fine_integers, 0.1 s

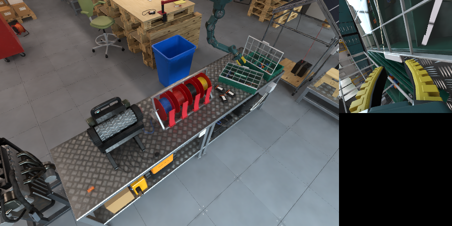R 332 251 129, 72 28 -64, -59 -24 -77, 41. Base. Camera 1233 -1569 1492, -49 37 -79, 61 80 0
33155,25127,12859,-19384,13182,-6188,4100,0,0,0

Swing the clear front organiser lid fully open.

34814,25719,10151,-19375,13187,-6161,4017,-2,25,0
